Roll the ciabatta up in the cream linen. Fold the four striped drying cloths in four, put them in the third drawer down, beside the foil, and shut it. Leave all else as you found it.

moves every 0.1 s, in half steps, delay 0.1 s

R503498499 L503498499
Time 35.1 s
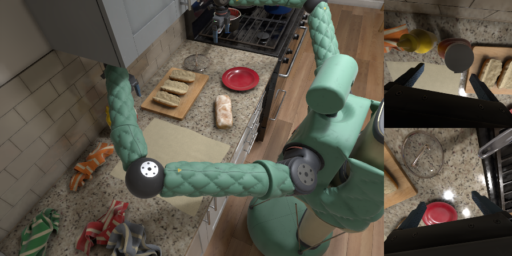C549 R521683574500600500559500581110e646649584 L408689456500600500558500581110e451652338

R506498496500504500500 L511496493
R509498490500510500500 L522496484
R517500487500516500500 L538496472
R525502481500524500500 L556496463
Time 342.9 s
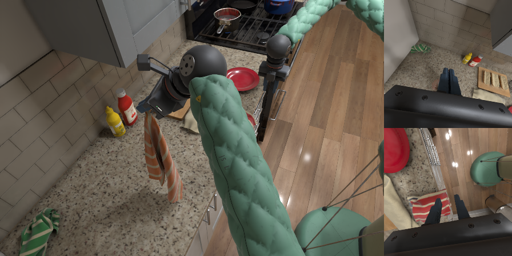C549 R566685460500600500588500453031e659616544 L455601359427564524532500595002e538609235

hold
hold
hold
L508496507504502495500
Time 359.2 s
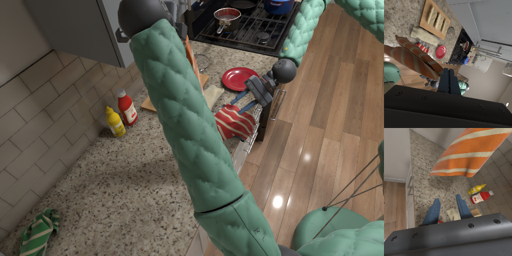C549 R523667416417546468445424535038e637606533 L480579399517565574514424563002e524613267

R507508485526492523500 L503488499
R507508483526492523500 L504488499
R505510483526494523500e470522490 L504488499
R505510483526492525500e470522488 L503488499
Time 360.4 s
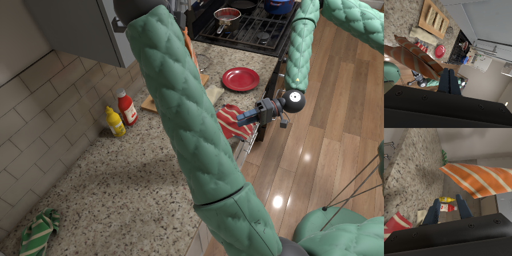C549 R524674406404515478491404474038e618615525 L480574399517565574514424563002e525610269

R500512481527504521500 L504488499
R500512479528504524500e447514462 L504488501
R498512480526504523500e448514458 L504490501
R497512478526504523500e448516458 L506490502e497496516
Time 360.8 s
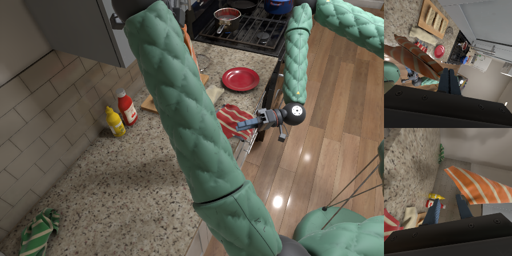C549 R523678401402503483505411455038e608617517 L480572399517565574514424563002e525609270

R497514476526504523500e450520459 L504488501
R497514476528504524500e451522457 L504486501
R495514475528504524500e460540468 L506490502
R495514475528504524500e467554477 L506488502
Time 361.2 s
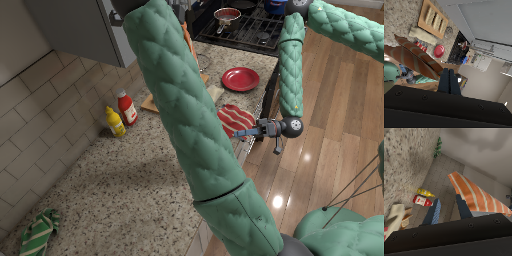C549 R521681396402489485518424437038e598622509 L480570398517565574514424563002e525607270

R495516477526504523500e469552473 L505490504
R496516473526504523500e469554471 L505490504
R493516475525504521500e476554478 L504490501
R495514477523504520500e478542478 L504488499
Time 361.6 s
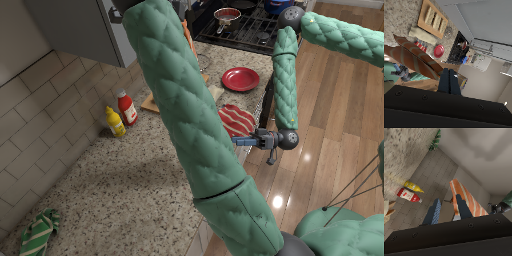C549 R519685390404476484527442423038e592633504 L480569399517565574514424563002e525606270

R497510482520502517500e478522472
R498508487513502511500 L504494501
hold
R502498501501500503500 L505496504
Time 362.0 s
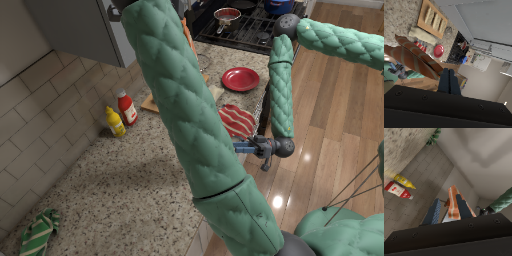C549 R518687387406470483530453417038e588635500 L480568398517565574514424563002e525606271

hold
hold
hold
hold
hold
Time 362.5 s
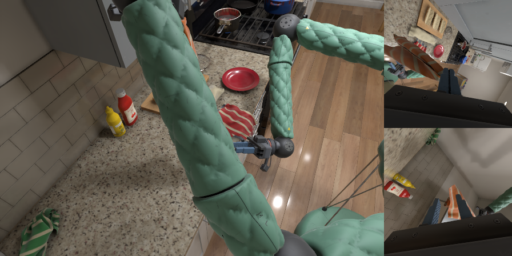C549 R518688387406469483530454417038e588635500 L480568398517565574514424563002e525606271

L505496504
hold
hold
hold
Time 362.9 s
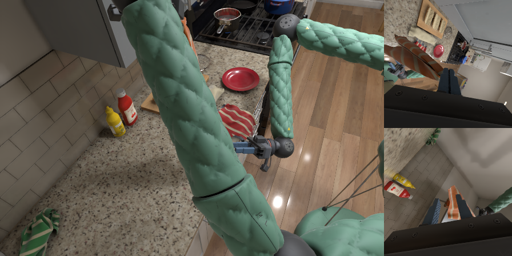C549 R518688387406469483530454417038e588635500 L480568399517565574514424563002e525606271

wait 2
R496494499
R486490498
R472484495
R464480495
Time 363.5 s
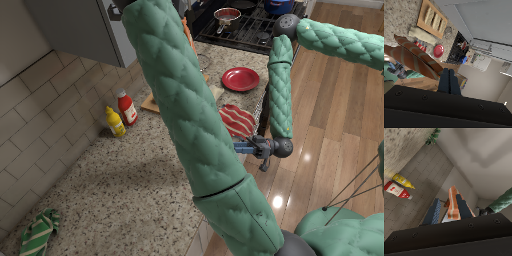C549 R515686387406469483530454417038e588634499 L480568399517565574514424563002e525606271

R458478493e488486484
R456478492e487486481
R454478492e488492484
R456478494e490494486
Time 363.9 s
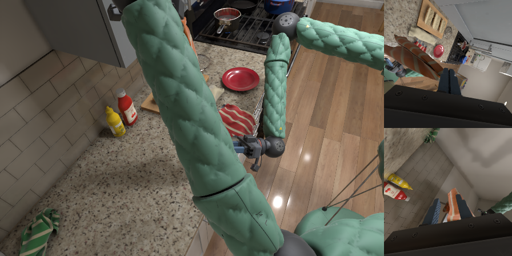C549 R505683385406469483531454417038e586631496 L480568399517565574514424563002e525606271

R458476495e488490484
R462480494
R472484495
R482488496
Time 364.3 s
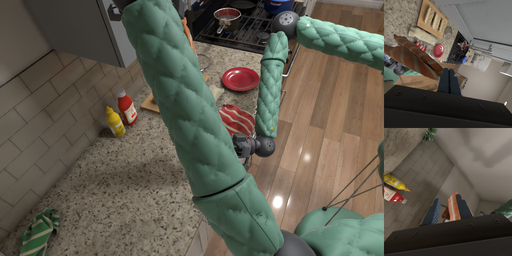C549 R496679383406469483531454417038e584629494 L480568399517565574514424563002e525606271

R492492499
hold
hold
hold
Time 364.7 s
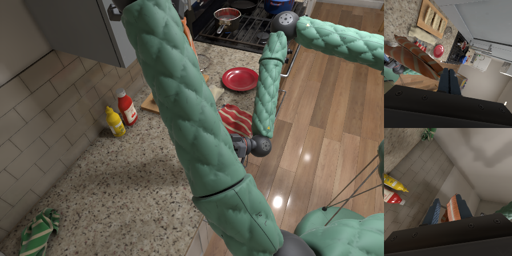C549 R494678383406469483530454417038e584628493 L480568399517565574514424563002e525606271

hold
R502498501500500500493
hold
R504496501
R504496501500500500493
R504496501500500500493
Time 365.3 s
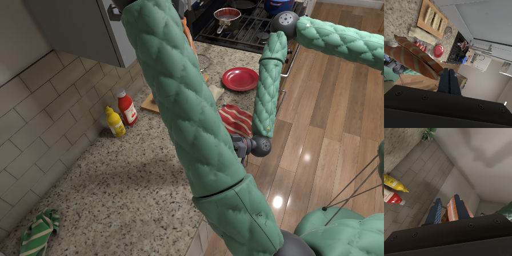C549 R494678383406470483530454417028e584628493 L480568399517565574514424563002e525606271

R504496501500500500493
R504496501500500500493
R504498501500500500493
R502498501500500500493
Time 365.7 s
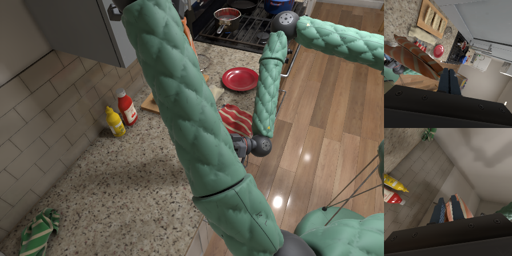C549 R494678383406470483530454417014e584628493 L480568399517565574514424563002e525606271

R502496501500500500495
R504496501500500500496
R504496501500500500497
hold
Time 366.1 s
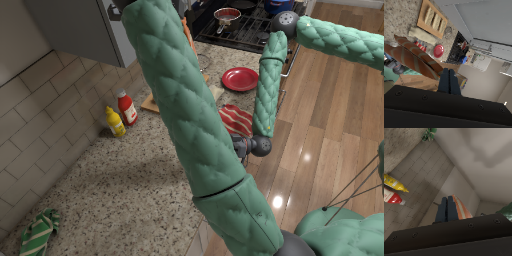C549 R494678383406470483530454417002e584628493 L480568399517565574514424563002e525606271

R504496501499500502497
hold
hold
hold
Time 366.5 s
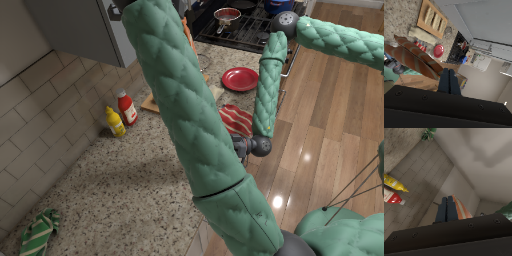C549 R494678383406469483530454417002e584629493 L480568399517565574514424563002e525606271

hold
hold
hold
hold
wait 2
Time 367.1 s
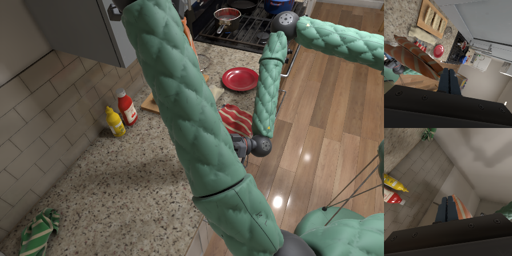C549 R494678383406469483530454417002e584629493 L480568399517565574514424563002e525606271

hold
hold
hold
R504496506495498496500 L503500499
R506492508490498491500e506500508 L502504494
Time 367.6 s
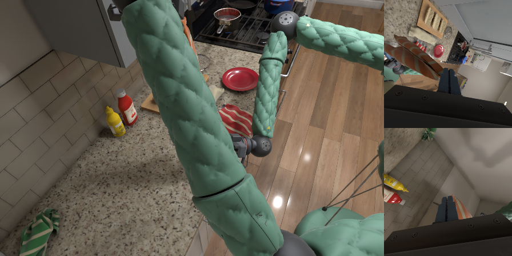C549 R494678383406470483530453417002e584629494 L480568399517565574514424563002e525606271

R508488513486496485500e513498517 L499508489
R509484518479494481500e521496528 L497512484502502501500
R510482520476492478500 L495518482
R508480520474492477500 L494520479
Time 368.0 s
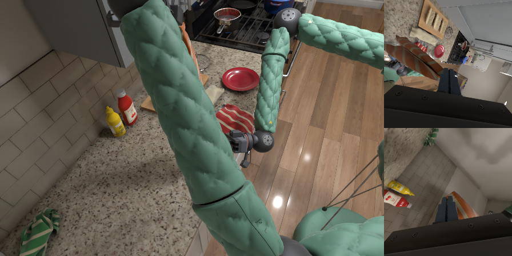C549 R495675386404479483526439425002e589626500 L478571396517564575515423562002e525609267

R508480520474492477500 L494526479
R508476520474492477500e530492531 L494524479
R508474520474492477500e530488531 L494524479
R509474518474492477500e530490531 L496526480
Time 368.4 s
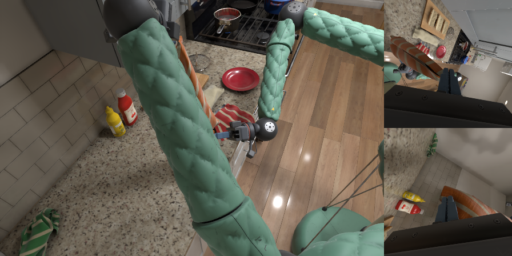C549 R496672390402493480518422440002e597623508 L476577391517564575515423562002e526614263

R507470517474492477500 L497526478
R507474517474492475500 L496532480
R505470516474492475500 L494530479
R505468516474494477500 L496532480
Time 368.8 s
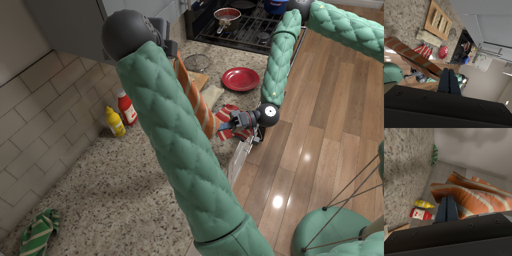C549 R497666394404506474505409458002e604619515 L474584386517564575515423562002e526618258

R506468514474494477500 L496532480
R506468513474492477500e526478517 L494532479500502500500e501522490
R506466514476496476500e524466512 L495534477501506503500
R506464514479500472500e519462506 L497534476504512508500
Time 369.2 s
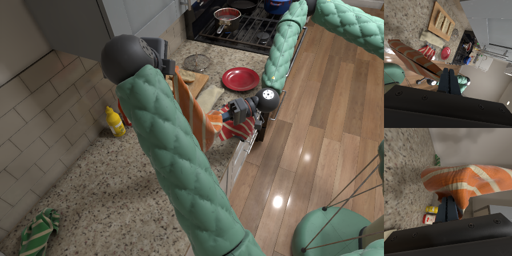C549 R498660397407517467490403477002e611613519 L472592381518564575516423562002e528623252

R503462516479502472500e518452502 L495536475505514512500
R503460518478504472500 L494540473505516512500
R503460518480506471500 L496544473505518512500
R503456518480504471500 L496546473505518512500
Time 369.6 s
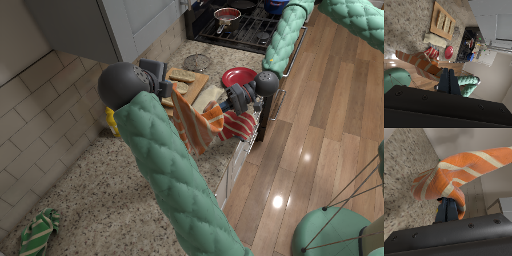C549 R498652400412531465470405493002e617600520 L470601375521563575529423557002e529630248

R501454515480504471500 L497546472506518513500
R501452517479504472500 L498548472506518513500
R501450515480504471500e521410469 L498550474505518512500e501534496
R502450513478504470500e522396457 L497550476505518512500e501530498
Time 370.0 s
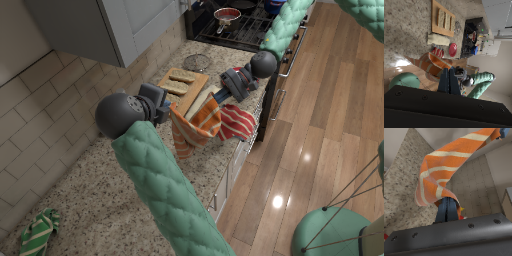C549 R498642403419544462450414508002e624583517 L469613368526562574543424548002e530638243

R501452511481504473500e519396447 L500546481505516512500
R501454511483504476500e515412448 L503546484505516512500
R499456508483506476500e506442462 L503544490505516512500
R499456508483506476500e497480482 L504544495503514509500
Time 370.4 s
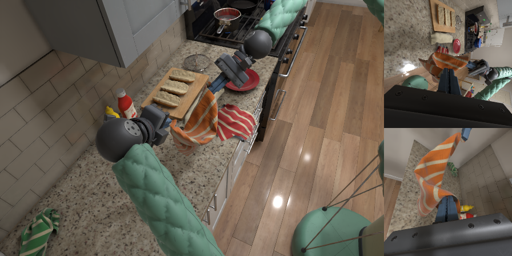C549 R497631405428554457433430524002e630564509 L468625364530561573557427538002e532644241

R500458506483506474500e487512500 L505544497505514512500
R500454506484510472500e479528508 L508550501510518516500
R501452504484512470500e475530507 L510552501513522519500
R501450503484514470500e473524500 L510556503515522519500
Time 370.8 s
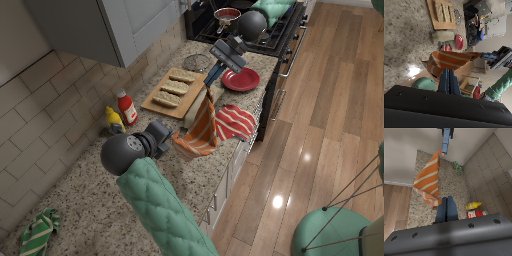C549 R496623407436562455424445534002e630565509 L469635363532560573567431527002e533651239

R501448503484514472500e473518493 L511554504515520519500
R501444503484514470500e472512489 L515556507515520519500
R501444504486514470500 L516556509515522519500
R501444504486514470500 L515558513515522519500
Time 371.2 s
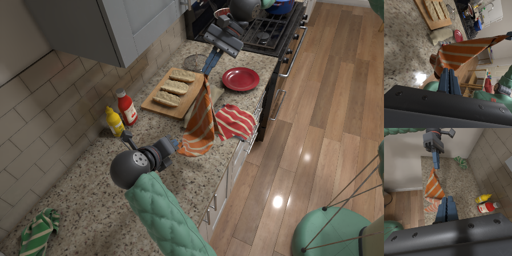C549 R495611407446570453418468548002e628565507 L471648364535557574580440508002e535661238

R499446504486514472500 L514560515515520519500
R501448504486512472500e469500478 L515558518515520519500
R503450503487512475500 L515554518513518519500
R503460503490510480500 L515540513508514513500
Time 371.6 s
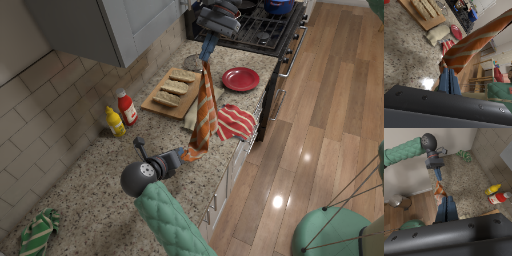C549 R495600408457575450419491558002e626563504 L474662367539554575587452489002e537670239

R504474501494506487500 L512524508506508508500
R504484501 L506508506
hold
R503496503
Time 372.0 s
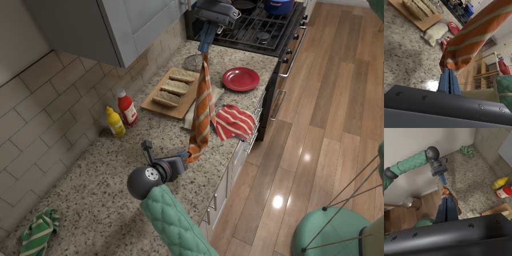C549 R495596407461577449421500561002e625562503 L475667369540553575589457482002e537672239

L504496501
hold
hold
R503498503
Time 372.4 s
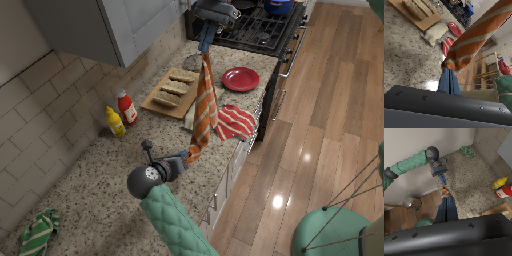C549 R494596408461577449421500561002e625562503 L475667369540553575589457483002e537672239

hold
hold
hold
hold
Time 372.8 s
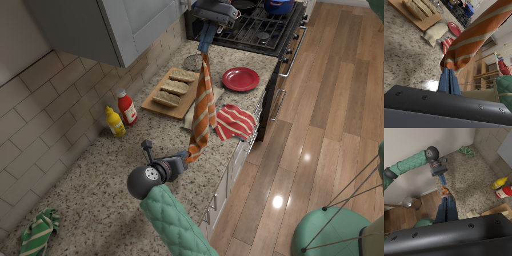C549 R494596408461577449421500561002e625562503 L475667369540553575589457483002e537672239

hold
hold
L504496501500502500536
hold
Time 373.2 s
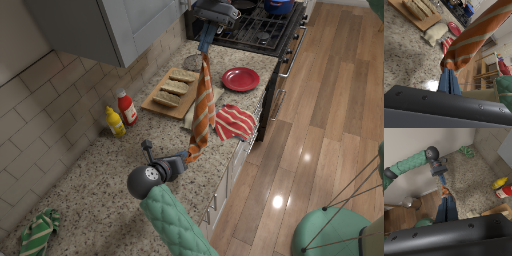C549 R494596408461577449421500561002e625562503 L475667369540553575589457482002e537672240

L504496501499500502500
Le492498512
hold
hold
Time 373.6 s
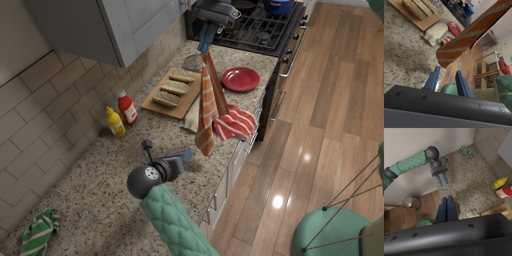C549 R494596408461577449421500561002e625563503 L475667369540553574589458482038e537672239

hold
hold
hold
hold
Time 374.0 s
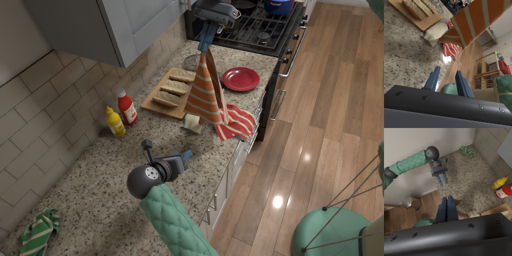C549 R494596408461577449421500561002e625563503 L475667369540553574589458482038e537672239

hold
hold
L506494496505502504500
L506492489508506509500
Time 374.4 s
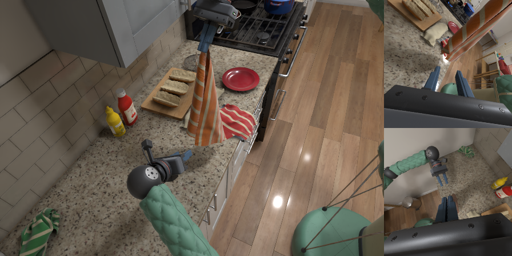C549 R494596408461577449421500561002e625563503 L475667369540553575589458482038e537672239

L509488480512510514500
L511484472517514518500
L512486470519514521500
L513484473519514521500
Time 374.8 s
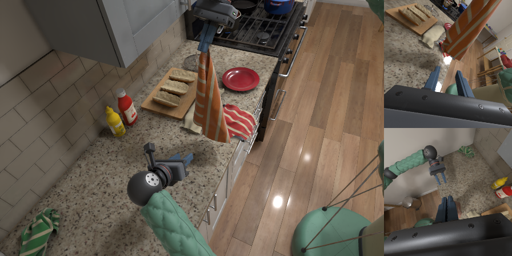C549 R494596408461577449421500561002e625563503 L476665363541550577591471470038e540674235

L511488478513512517500
L509490486509508511500e499502504
L506492494
hold
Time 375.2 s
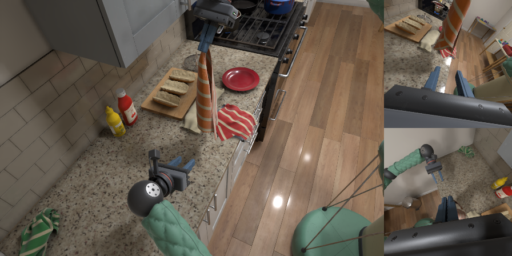C549 R494596408461577449421500561002e625563503 L478663359541547578591484461038e542675232

hold
hold
hold
hold
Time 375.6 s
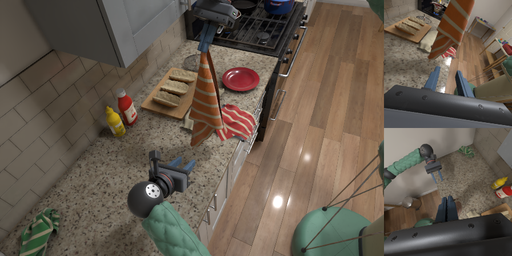C549 R494596408461577449421500561002e625563503 L478663359541547578591484461038e542675232

hold
hold
hold
hold
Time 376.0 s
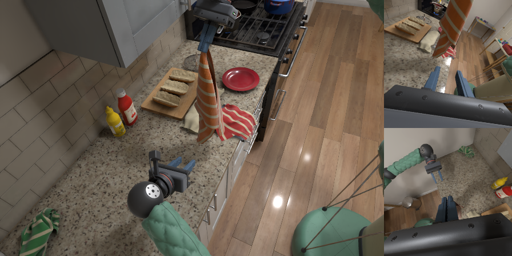C549 R494596408461577449421500561002e625563503 L478663359541547578591484462038e542675232

hold
hold
hold
hold
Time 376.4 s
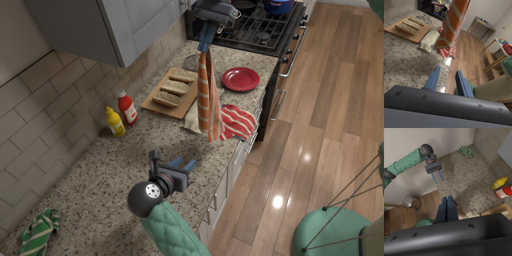C549 R494596408461577449421500561002e625563503 L478663359541547578591484462038e542675232

hold
hold
hold
hold
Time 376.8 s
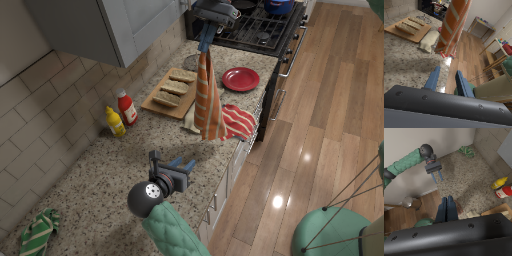C549 R494596408461577449421500561002e625563503 L478663359541547578591484462038e542675232

hold
hold
hold
hold
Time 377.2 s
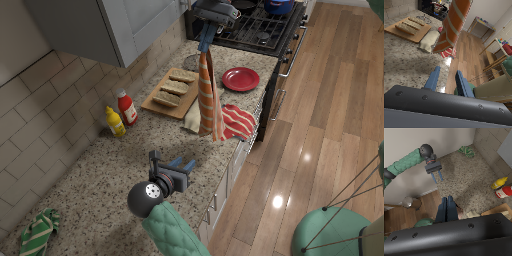C549 R494596408461577449421500561002e625563503 L478663359541547578591484462038e542675232

hold
hold
hold
hold
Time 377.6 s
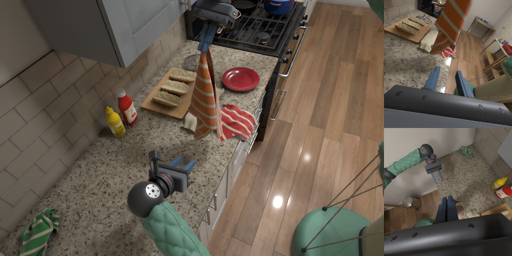C549 R494596408461577449421500561002e625563503 L478663359541547578591484462038e542675232

hold
hold
hold
hold
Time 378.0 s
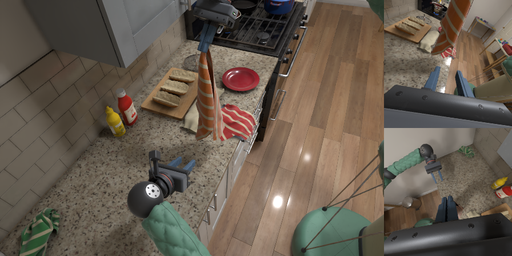C549 R494596408461577449421500561002e625563503 L478663359541547578591484462038e542675232

hold
hold
hold
hold
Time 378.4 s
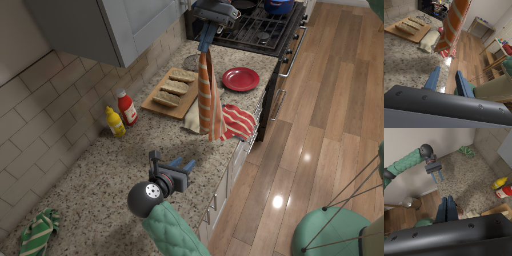C549 R494596408461577449421500561002e625563503 L478663359541547578591484462038e542675232

hold
hold
hold
hold
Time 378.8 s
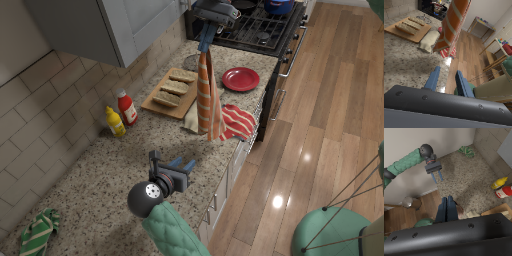C549 R494596408461577449421500561002e625563503 L478663359541547578591484462038e542675232

hold
hold
hold
hold
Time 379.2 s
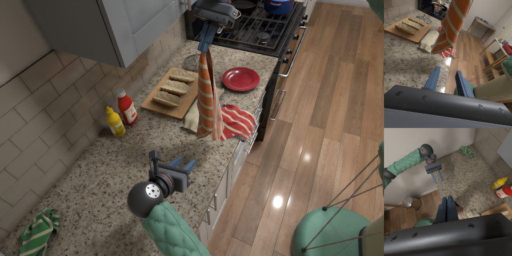C549 R494596408461577449421500561002e625563503 L478663359541547578591484462038e542675232

hold
hold
hold
hold
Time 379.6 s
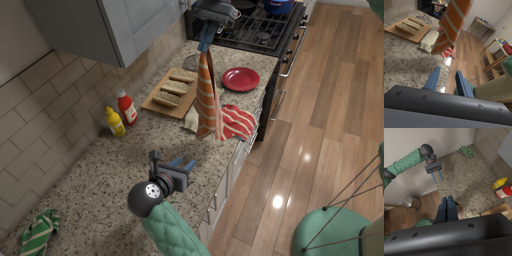C549 R494596408461577449421500561002e625563503 L478663359541547578591484462038e542675232

hold
hold
hold
hold
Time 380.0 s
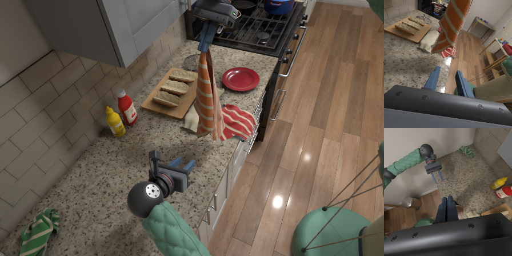C549 R494596408461577449421500561002e625563503 L478663359541547578591484462038e542675232

hold
hold
hold
hold
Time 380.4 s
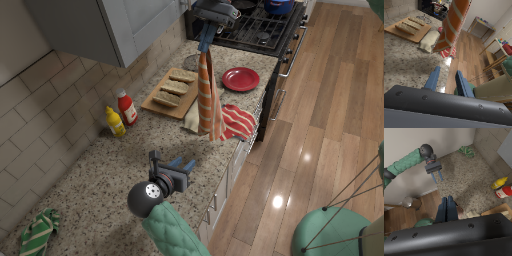C549 R494596408461577449421500561002e625563503 L478663359541547578591484462038e542675232

hold
hold
hold
L505502510502504501500
